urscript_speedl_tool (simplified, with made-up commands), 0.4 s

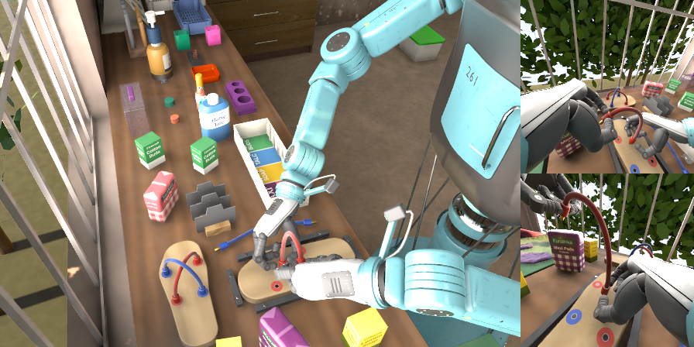R 40 675 431, 19 77 -61, -88 -14 -45, 11, tips 17 27 106, 18 64 108, 6 44 74. L 61 550 358, -22 71 67, 95 0 31, 1, tips 16 -35 105, 19 -57 108, 6 -45 63. Base. Camera 707, 0 69 72, 100 0 0

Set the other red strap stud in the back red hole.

right: speedl(in_tool([0.002, 0.002, 0.001, -0.01, 0.02, -0.01]), a=5)
right: rq_move(248)
right: set_thumb([0.003, 0.009, 0.000])
right: set_index([0.004, -0.013, 0.000])
right: set_middle([0.000, 0.000, 0.000])
left: speedl(in_tool([0.000, 0.000, 0.000, 0.00, 0.00, 0.00]), a=5)
left: rq_move(255)
left: set_thumb([0.002, 0.000, 0.003])
left: set_index([0.000, 0.000, 0.000])
left: set_middle([0.000, 0.000, 0.000])
set_base([0.000, 0.000, 0.000])
